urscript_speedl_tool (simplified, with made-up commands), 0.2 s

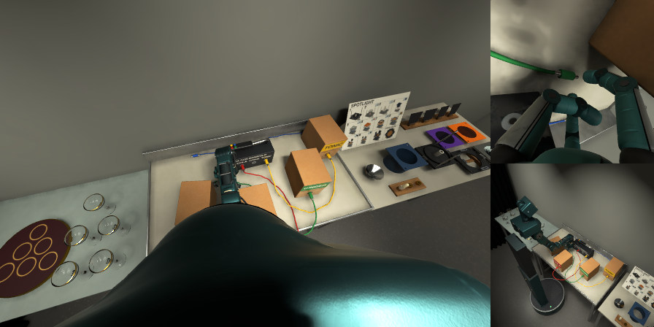R -141 812 382, -49 87 -5, -86 -50 -9, 39, tips 0 30 106, 23 13 152, -23 13 153. Base. Camera 1708, 0 86 51, 100 0 0

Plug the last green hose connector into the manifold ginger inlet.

speedl(in_tool([-0.005, -0.011, 0.018, 0.00, -0.02, 0.04]), a=5)
rq_move(188)
set_thumb([0.000, 0.000, 0.000])
set_index([0.000, 0.000, 0.000])
set_middle([0.000, 0.000, 0.000])
set_base([0.000, 0.000, 0.00])
